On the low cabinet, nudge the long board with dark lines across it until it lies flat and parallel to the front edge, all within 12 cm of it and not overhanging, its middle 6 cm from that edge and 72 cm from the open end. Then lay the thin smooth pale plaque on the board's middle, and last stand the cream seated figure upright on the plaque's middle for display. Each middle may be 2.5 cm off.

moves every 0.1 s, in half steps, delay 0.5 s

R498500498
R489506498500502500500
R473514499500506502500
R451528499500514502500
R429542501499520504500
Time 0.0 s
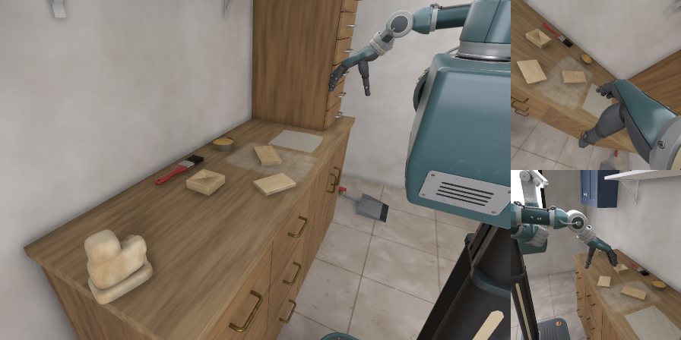C529 R573552484499600500411499545096t515488623i521606624m504606625r487607622l472604602e667494434

R414552499499522506500
R408556498499522506500
R406558497499522506500
R404558497499524506500
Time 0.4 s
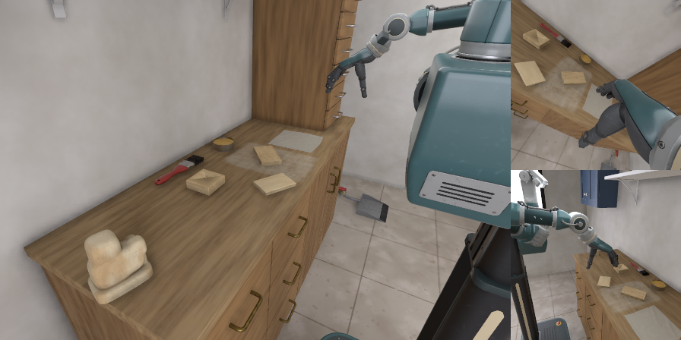C529 R570554485498600500412499548096t515488623i521606624m504606625r487607622l472604602e665493436

R409554500501524508500
R416548499501522508500
R424540495501518508500e453668578
R442528494501514506500e471706554
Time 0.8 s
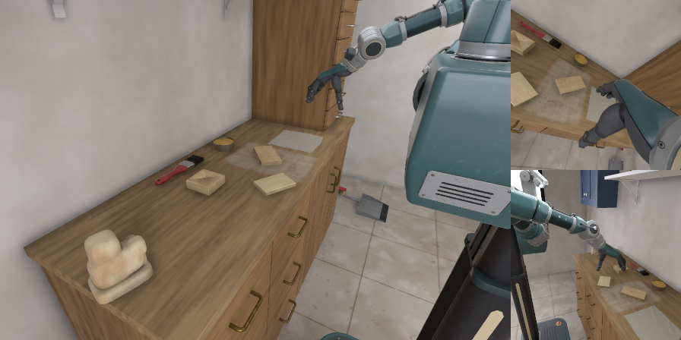C529 R552565485495600499421497561096t515488623i521606624m504606625r487607622l472604602e650484449

R465518500501510504500e480702522
R476514500500508502500e470652503
R475514496500508502500
R471514495500506502500
